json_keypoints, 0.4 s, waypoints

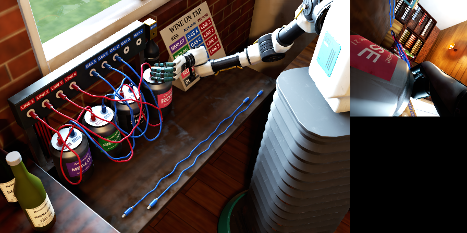R 514 -398 212, 100 -7 0, 7 98 16, 6, tips 8 39 123, 26 59 126, 2 62 127, -13 58 123, -28 53 110. Base. Camera 668 772 1187, -14 -68 -72, -98 20 1
{"arm": {"points": [393.9, -389.2, 211.6, 512.6, -411.0, 209.4, 514.5, -385.0, 213.7], "thumb": [8.1, 39.0, 123.0], "index": [26.3, 58.9, 126.1], "middle": [1.5, 61.8, 127.3], "ring": [-13.3, 57.8, 122.9], "little": [-27.9, 53.4, 109.5]}, "base": [0.0, 0.0, 0.000]}

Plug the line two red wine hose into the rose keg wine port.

{"arm": {"points": [387.3, -391.9, 200.5, 505.9, -412.1, 195.5, 507.7, -392.4, 198.6], "thumb": [19.2, 75.1, 103.9], "index": [20.1, 37.1, 116.4], "middle": [4.3, 45.3, 119.9], "ring": [-11.9, 48.7, 118.9], "little": [-27.9, 53.3, 109.5]}, "base": [-0.4, -0.3, 0.000]}
